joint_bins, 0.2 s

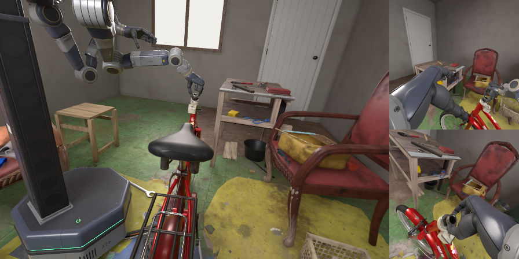R joints -44 53 88 99 -28 -60 -15, 555 -298 763, 22 16 -96, 79 -61 8, 15, tips 15 26 124, 15 69 125, 6 45 63, -10 42 57, -22 41 51. L joints 1 31 -2 117 45 -83 21, 485 22 1003, 14 -76 -64, -90 17 -40, 96, tips 15 12 123, 21 -106 124, 4 -106 125, -13 -107 122, -28 -104 102. Torso joints 462. Camera -286 -921 989, 75 54 -39, 61 -79 8

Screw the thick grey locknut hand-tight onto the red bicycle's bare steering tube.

128 128 128 128 128 128 128 58 124 122 129 132 134 129 128 128 129 128 128 129 128 128 129 128 128 128 128 128 128 128 255 128 128 128 128 128 128 128 128 128 128 128 128 128 128 128 128
